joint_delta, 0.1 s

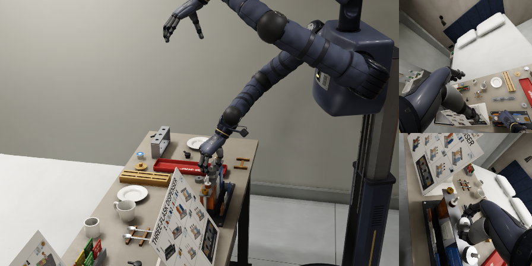R joints 35 34 -66 100 22 -57 41, 503 -82 154, 0 0 -100, 91 42 0, 29, tips 16 26 124, 24 70 125, 7 70 125, -10 43 56, -22 42 51. L joints 119 -6 -84 55 -101 91 -119, 591 -109 676, 0 0 -100, -100 0 0, 96, tips 15 12 123, 21 -106 124, 4 -106 125, -13 -107 122, -28 -104 102. Torso joints 891. Base. Camera 755 1643 1183, -11 -89 -45, -99 13 -2

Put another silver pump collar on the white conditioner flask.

R493496499488492511500485t501514496i499491498m500494498r500500500l500500500 B500500500
